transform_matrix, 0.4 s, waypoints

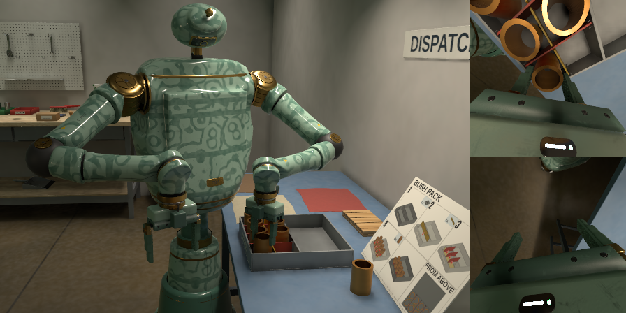R 352 -239 156, 0 0 -100, 0 100 0, 110. L 291 85 87, -1 0 -100, 95 30 -1, 56. Base. Camera 1225 -625 634, -82 53 -24, 54 84 1
right matrix: -1.000 0.000 0.002 0.352 0.000 1.000 -0.001 -0.239 -0.002 -0.001 -1.000 0.156; gripper: 0.110
left matrix: -0.304 0.953 -0.007 0.291 0.953 0.304 -0.004 0.085 -0.002 -0.008 -1.000 0.087; gripper: 0.056
base: 0.000 0.000 0.000

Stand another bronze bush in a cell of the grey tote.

right matrix: -1.000 0.000 0.000 0.352 0.000 1.000 0.000 -0.239 0.000 0.000 -1.000 0.155
left matrix: -0.301 0.953 -0.010 0.291 0.953 0.301 -0.006 0.085 -0.003 -0.011 -1.000 0.078; gripper: 0.046
